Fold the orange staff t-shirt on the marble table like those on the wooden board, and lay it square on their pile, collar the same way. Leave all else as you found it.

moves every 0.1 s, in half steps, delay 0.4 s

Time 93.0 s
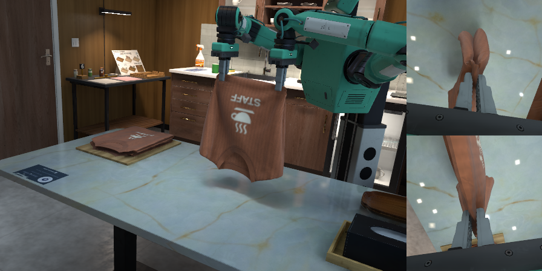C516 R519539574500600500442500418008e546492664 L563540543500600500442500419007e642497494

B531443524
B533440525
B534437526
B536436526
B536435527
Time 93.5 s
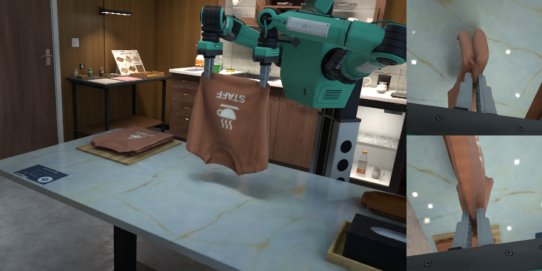C516 R503539586500600500449500414008e520492679 L550540559500600500449499414007e631497519

B536436527
B536435527
B535436527
B534438526
B533439525
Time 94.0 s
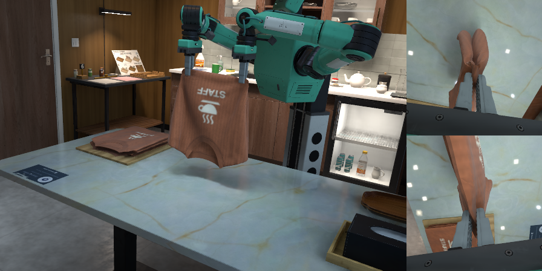C516 R483539599500600500458500409008e491492693 L532540576500600499458499409007e618497544

B532441524
B531444523
B529448522
B526452520
B524456518
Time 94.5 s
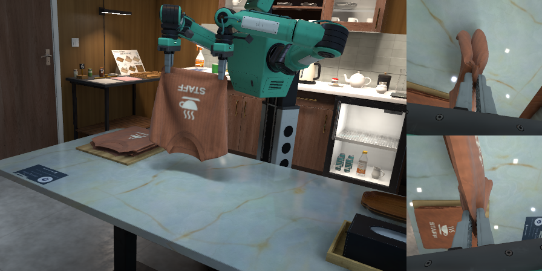C516 R465539608500600500466500406008e468492701 L516540590500600500466499406007e605497564

B522461516
B518466514
B516470512
B513476510
B510482508
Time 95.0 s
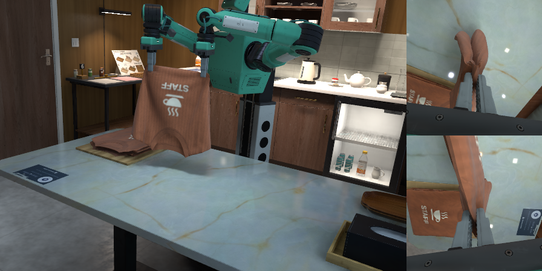C516 R446539616500600500474500403008e439492709 L499540602500600500474500403007e589498584

B506488505
B503494502
hold
hold
hold
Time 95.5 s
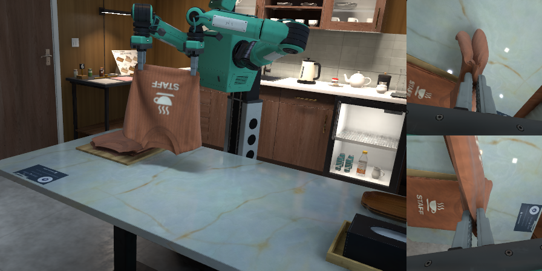C516 R437539619500600500478500402008e429492711 L490540607500600500478500403007e582498592

hold
hold
hold
hold
hold
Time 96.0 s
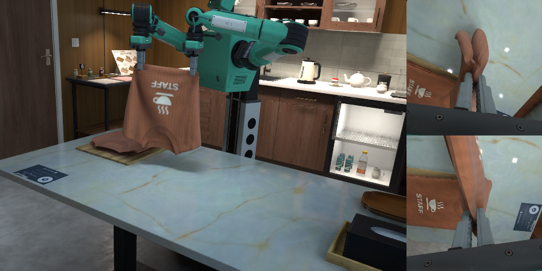C516 R437539619500600500478500402008e428492712 L490540607500600500478500402007e582497592

hold
hold
hold
hold
hold
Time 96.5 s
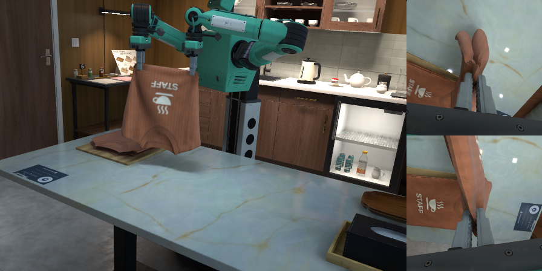C516 R437539619500600500478500402008e428492712 L490540607500600500478500402007e582497592

hold
hold
hold
hold
hold
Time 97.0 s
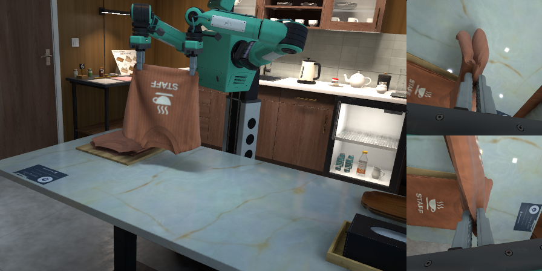C516 R437539619500600500478500402008e428492712 L490540607500600500478500402007e582497592

hold
hold
hold
hold
hold
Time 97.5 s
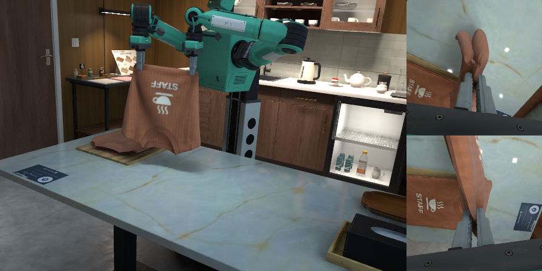C516 R437539619500600500478500402008e428492712 L490540607500600500478500402007e582497592

R486498502498500500500 L486496498498502500500
R470498500496502500500 L469496492
R456498499494506501500 L456496489496504500500
R450498500492506501500 L448496488494506501500
R448496500492506503500 L446496486492506501500
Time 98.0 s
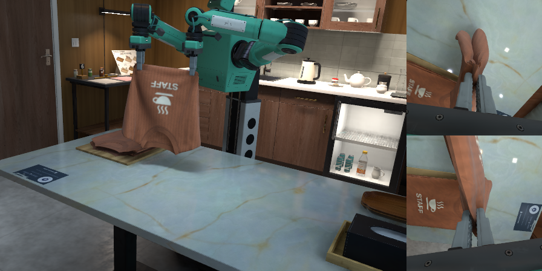C516 R436539619500600500478500402008e428492712 L489539606500600499477499403007e581497592

R444496501492506503500 L442496485492506503500e444480501
R440496501492506503500 L438496485490508503500
R434498504492508503500 L432496486490508503500
R432498504490508503500 L426498489490508503500
R430498506490508503500 L424498489490508503500
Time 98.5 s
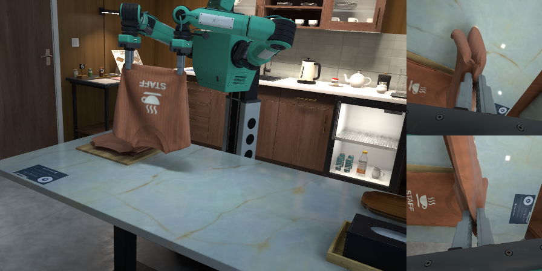C516 R423539617499600494473494404008e424493714 L475539602499600495473495404007e568493591

R428498508491510505500 L424496491490508503500
R429498510491510505500 L422496491491510505500e431488512
R429498512491510505500 L422498491489510505500
R427498513491510505500 L420496491489510505500
R427498515491510505500 L421498495491510505500
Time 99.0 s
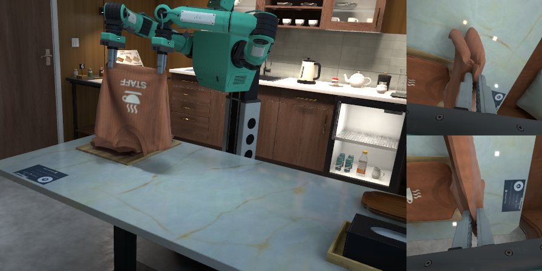C516 R406539617496599487466487407008e421495717 L457539599496599488466487407007e554491592

R429500516490510503500 L423500499491510505500
R432502520491508505500 L426500503491508505500
R436502522491506505500 L430500506491506505500e434498524
R440504523491506505500 L437504511491506505500
R446508524493506505500 L441506515491506505500
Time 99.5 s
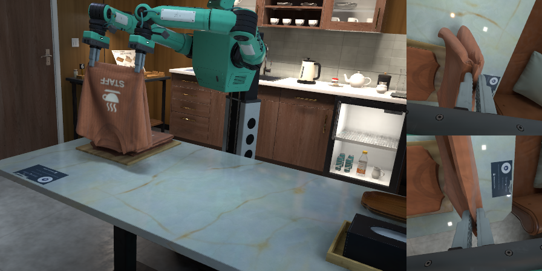C516 R384540620490597479458477412008e415497722 L434540596490597480458477412007e533489597

R450512524493504505500 L445512514492504503500
R452516524494504503500 L449516514492504503500
R458516523494504503500 L457516515492502503500
R466514520 L465512514494502503500
R484506514 L481506510
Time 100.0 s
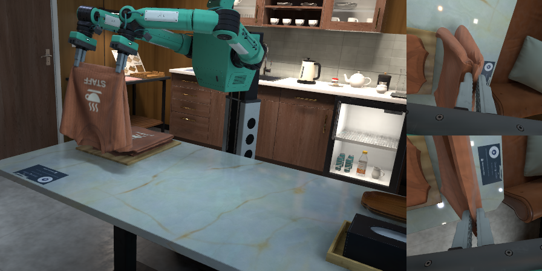C516 R369542625485595473455469417008e409499728 L416542599486595473454470416007e518489603

R497500508498500502500
L502498502500500502500
hold
hold
L502496502
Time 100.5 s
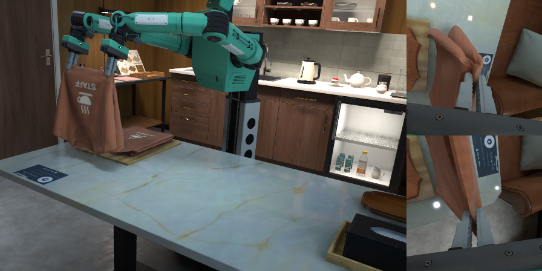C516 R361546628483594470454466418008e406501732 L408546601484594470453466418007e511491606

hold
hold
L504496504
hold
L502496502
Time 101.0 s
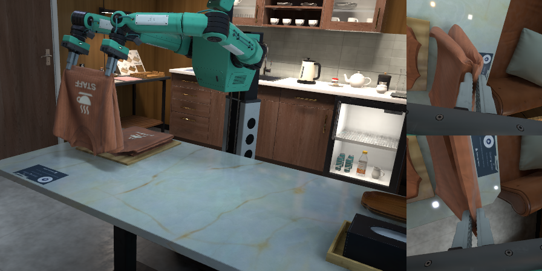C516 R361546628483594470454466418008e406501732 L408546601483594471454466418007e511491606

hold
hold
hold
hold
hold
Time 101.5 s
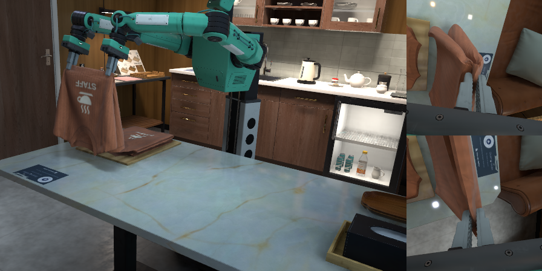C516 R361546628483594470454466418008e406501732 L409545601483594471454466418007e512491606

hold
hold
hold
R504512504 L504512504
R507528507 L507528507e496512498
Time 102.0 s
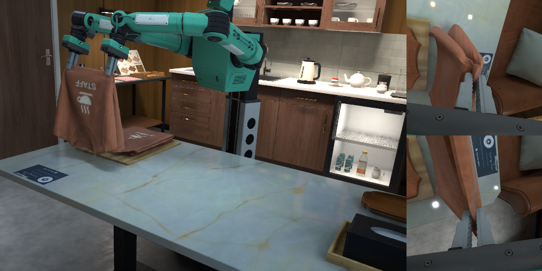C516 R361546628483594470454466418008e406501732 L409545601483594471454466418007e512491606

R507536511 L507536511e496512498
R508534517 L510534515
R513532525 L515532522
R518528532 L518528532
R523520542 L523522542
R526516549 L528518549
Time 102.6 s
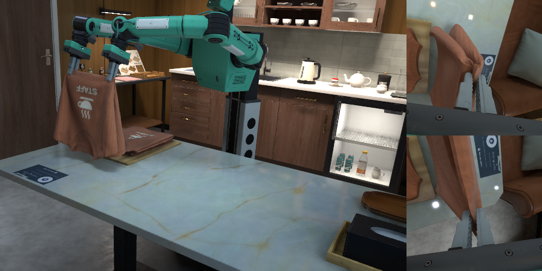C516 R362553630483594470454465418008e403504735 L410552603483594470454466418007e512493604

R531510555 L531510555e504496500
R531504557e480488553 L531504557e502490502
R533500559 L533500557
R533498559 L533500557
R533502559 L533502559
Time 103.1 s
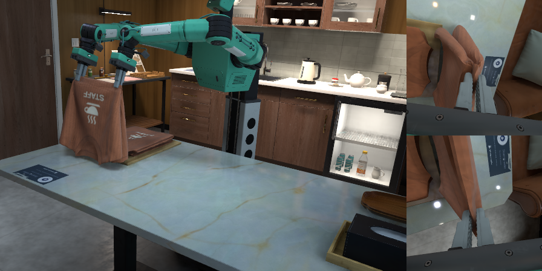C516 R368559639483594470454465418008e397504746 L415559612483594470454466418007e514494603

R533504557 L533504559
R533508557 L533508557e495494505
R533514555498500500500 L531514557498500500500e491494507
R530520553 L531520555e487500508
R530524553498500500500 L530524553498500500500
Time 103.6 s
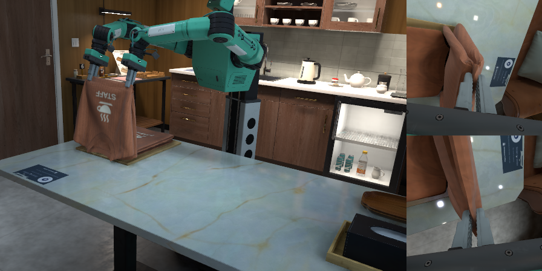C516 R377560656483594470454465418008e391500766 L424560629483594470454466418007e516492603

R528524549 L528526547
R527526545498500500500 L527526545498500500500
R525526539498500502500 L525526541
R523526538498500502500 L523526540498500502500
R520526534498500502500e499506522 L520526534498500502500
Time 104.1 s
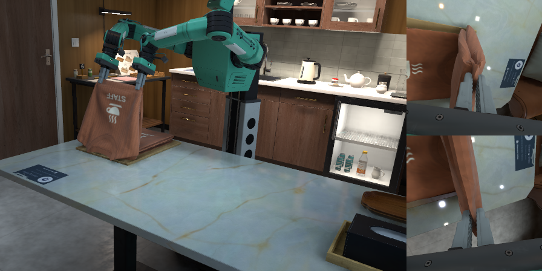C516 R384565668482593468454464419008e389501777 L431565641482593469454464419007e515491604

R520526530 L520526530498500500500
R517520526498500500500 L517522526498500500500e481504510
R515520522498500500500 L515520522498500500500
R508510513 L510510513
R505502505
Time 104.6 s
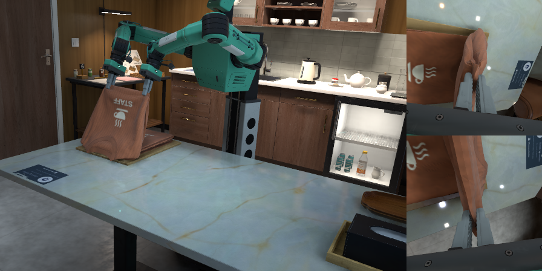C516 R390573679481592467455462420008e388503788 L438573652481593467454462419007e510494606

L502498500
hold
hold
hold
R502498500
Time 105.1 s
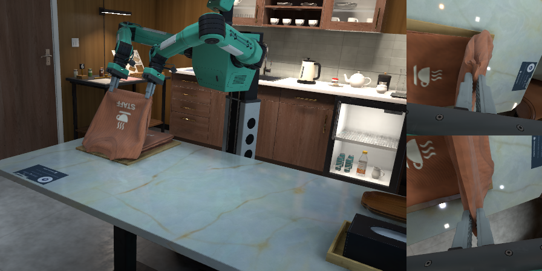C516 R392576682481592466455461420008e388505790 L439576655481592466455461420007e508494607

R504498498 L504500500
hold
hold
R502496500
hold
hold
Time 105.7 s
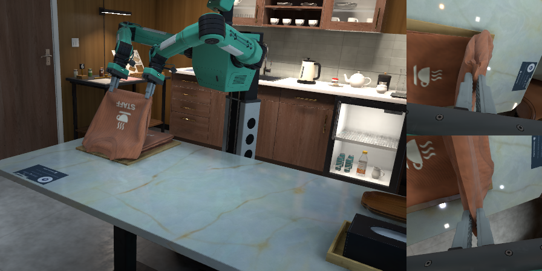C516 R392576682481592466455461420008e388505790 L439576655481592466454461420007e508494607

hold
hold
hold
R502498502
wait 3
R507508511498500500500 L507508511498500502500
R514518520496500502500 L514518520
R517524528 L518524530496502500500
R520528532 L518526532
R522532536496500500500 L522534536496500502500
R525536537496500502500 L525538537
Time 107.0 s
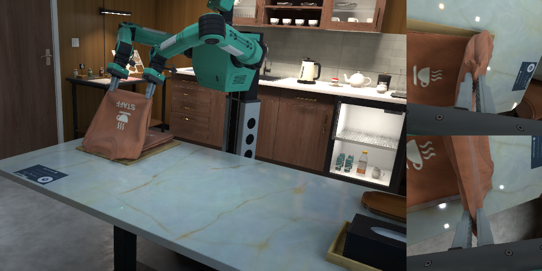C516 R393578683481592466455461420008e388506792 L440578656481592466455461420007e507495608

R525540541496502502500 L525538539496500502500
R525542541496500502500 L525542541e463522525
R525544543496500502500 L525544543496500502500
R527546543496500502500e503528528 L527546545496500502500
R527548543496500502500e503528530 L527548543496500502500
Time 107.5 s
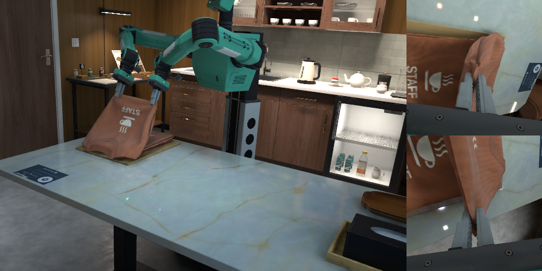C516 R398587692479591463455458421008e388511800 L445586665479591463455458421007e499500612

R525548543496500502500e505530528 L527548541496500502500
R527550543496500502500 L527550541496500502500
R525548541496500502500 L525548541496500502500
R525548539496500502500 L527550539494500503500
R525548537496500502500 L525548539
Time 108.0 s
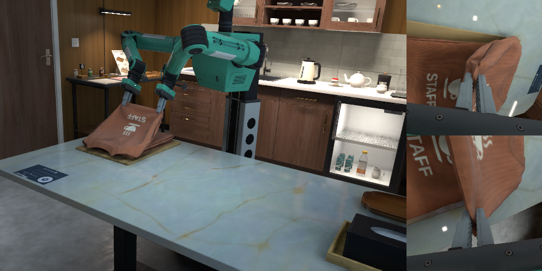C516 R405599703478589460456454423008e389519809 L452599677477589460456454423007e488508620

R522546536494500503500 L522546536496500502500
R522544534494500503500 L522544532496500502500
R520540530496500502500 L519540528494500503500e475536541
R517536526496500504500e508524513 L517538526494500503500
R515532522496500504500 L515532522
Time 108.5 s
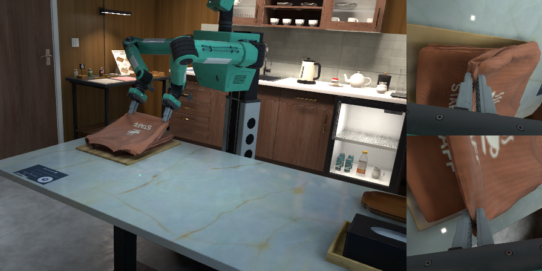C516 R410611713476587457457451424008e391527816 L457611687476587457457450424007e480519629

R512526519496500502500 L514526518498500502500
R509516511 L509516509
hold
hold
hold
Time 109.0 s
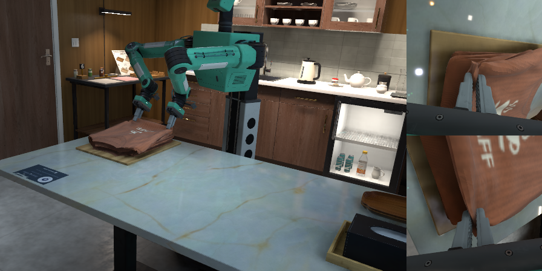C516 R414622721474584453459446427008e393535822 L462622694474584453458446427007e474529639

hold
L502498502
R504498500500500500522 L502498502500500500523
R504496502 L504496502
R504490504500500500526e505504509 L504492504500500500529
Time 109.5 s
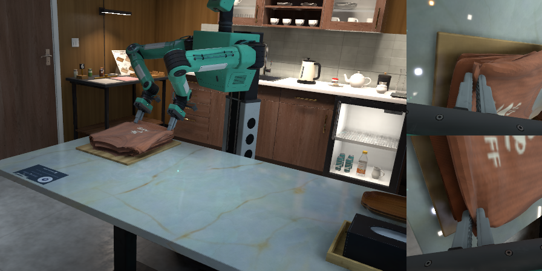C516 R415624722473584452459445427008e394537823 L462624695473584453459446427007e473531641

R505484505 L507484507
R509476511500500500506 L509476511500500500506
R512464517502500500500 L512466515502500500500
R512452519508500497522 L512454519506500497522
R512444517511502495500 L512444519511500493500
R509428511513494494540 L507432507513500492540
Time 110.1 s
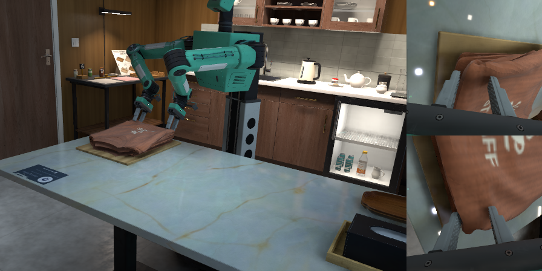C516 R416622723474584452458446427048e395536826 L463622697473584453458446427048e473530641

R506410503516480498540e499434508 L503420492513500492540e527442455
R504400500514472500500e501428510 L502412480511500495500e517458472
R504402496512470503500 L501412474511500495500e544438443
R501406494512468503500 L498418470513500494500
R502412496514468502500 L496422466511500495500
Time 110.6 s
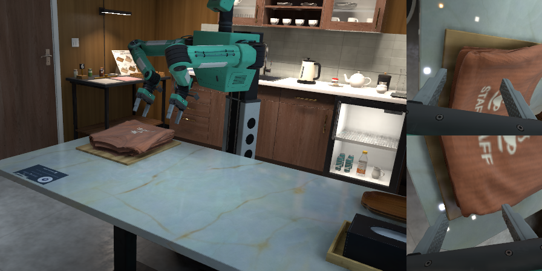C516 R418607727478588459459453421102e396525830 L465607700477589460456454423102e476521634

R502416496514470500500 L496426462509500495500
R504420496514470500500e501454494 L497430460509500495500
R504426496512470503500e501458492 L499438460509498495500
R501432494512468503500e500462484 L497440458509498495500
R500438496514468502500e498466482 L497444456511500493500
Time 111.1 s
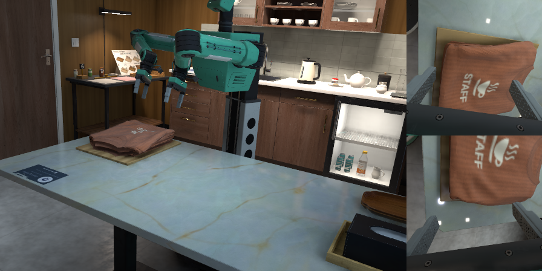C516 R418582727487593465485463408110e398511832 L464585692482593469453465419110e489506619

R500442496512470503500e498472482 L497450456511500495500
R502446496512470503500e497472478 L497454456509500495500
R502450496512468501500e497474474 L497456456509500495500
R500456496514468500500e495474472 L497460456509500495500
R500462496512470503500 L497466458509500495500
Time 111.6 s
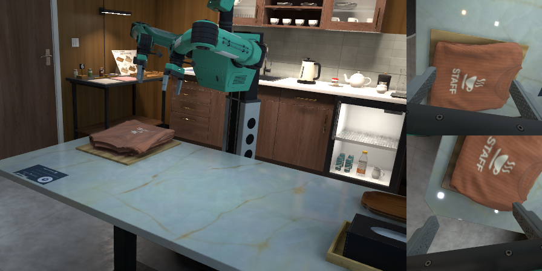C516 R418564726495596474513475404110e398501829 L463569681488597478452475416110e506499607

R500466496512470503500 L497470460509500495500
R502472498512470503500 L498476462511500495500
R502476498512470503500 L498480466511498495500
R500480498514470502500 L498482470509498495500
R498486500514468502500 L501486472509500495500
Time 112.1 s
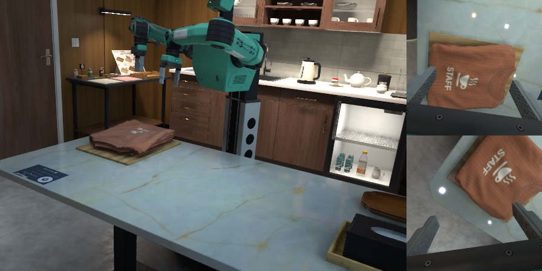C516 R417552725500599484541486410110e397494823 L461559669493599488451486414110e519498599

R500490500512468503500e497486472 L499492476509500495500
R502494500508476503500 L500496484507500495500
R502496500504490502500
R502498502502498500500
L502498502
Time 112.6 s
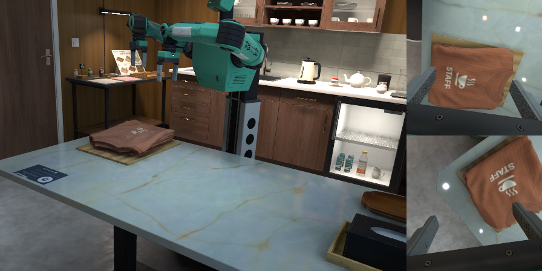C516 R416547724501600497565497425110e396491816 L460554661498600498451497413110e527501595

hold
hold
hold
R504500500
hold
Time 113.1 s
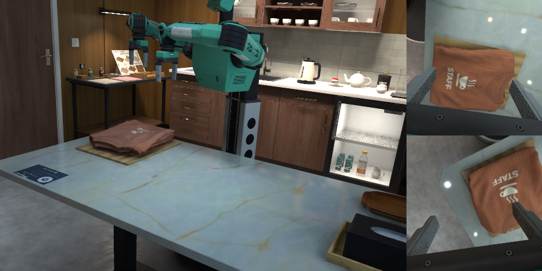C516 R416547724500600500571500430110e396490815 L460554659500600500451500413110e528501595

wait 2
R490506501496498504500 L493506489502502504500
R478514501493496507500 L483512478505504507500
R468520500489494509500 L476518469507504511500
R464524498489494511500 L472522465508506513500
R462528500487494512500 L469524461508506515500e523528489
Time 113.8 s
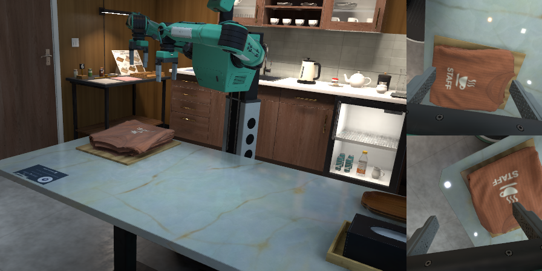C516 R415548724499600499572500430110e396490815 L459555658499600500450500413110e528502595

R458530501486494514500 L467528460508506515500e523528489
R454532501486492514500 L463530456510506517500e525534489
R452536500486492516500 L460534454510508517500
R449540498484492516500 L460538450510508519500
R447544498484490516500 L458540449510508519500
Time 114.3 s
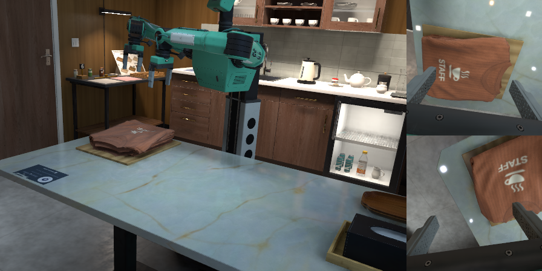C516 R405555724490599488575500434110e396497823 L450561649488599508446500416110e535509591

R446548500482490516500 L457542447511506521500
R446550502482490518500 L455544447512508521500
R446552500482490518500e509530527 L455546447512508521500
R443554499482492516500 L455548447511508521500
R444558501482492516500 L455552445511508521500
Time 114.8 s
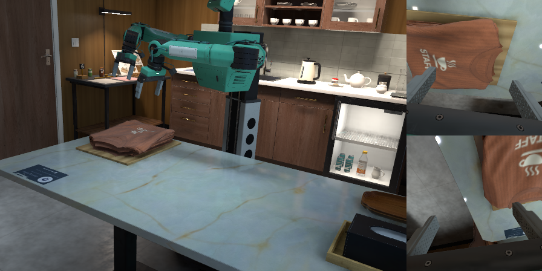C516 R390567723478593472581501441110e398507831 L438572635473594520440499420110e541521589

R446560502482490518500 L455554447512508521500e491548507
R446560500482490518500 L455554447512508519500
R448560500482492516500 L458552449510506519500
R450560500484492516500 L460554452510506519500
R452560500484492516500 L462552452510506519500
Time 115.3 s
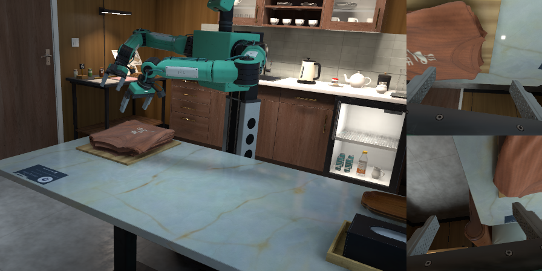C516 R375582723467583455585505448110e401515839 L425585621458585533434497425110e542534590

R454558499486492514500 L462550454510506517500
R458554501486492514500 L465548458508506517500
R462552500487492512500 L470546463508506515500
R466548500487494512500 L472542465508506513500
R470540500489494511500e501550494 L474536469505504511500e451530528
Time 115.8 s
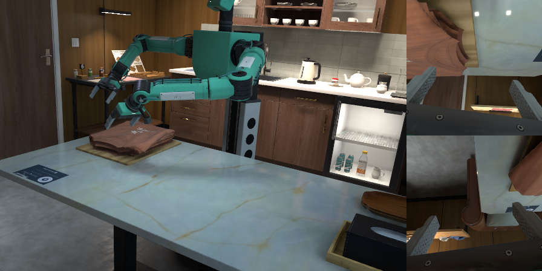C516 R361599723461570440588510454110e401523840 L414600608448573545430494429110e535548594

R476536503491496509500e504552498 L479532474505504511500e455522527
R486520502495498505500e504536498 L490516485
Re500512496 L500504496
hold
hold
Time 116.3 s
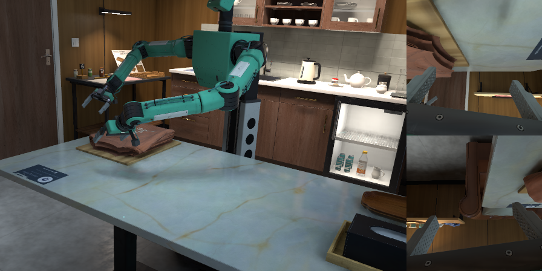C516 R352611723458560432590514458110e401532839 L406611599443564552428491432110e526557600

R502492502501514494460 L509478505496500496500
R500488502501526488460e500510496 L513458511493500495500
R504486502500530486460e499514494 L518448514493500493500
R504488504502530486460e497512492 L518452516493502493500
R504486502502530486469e492504487 L518454518493502493500
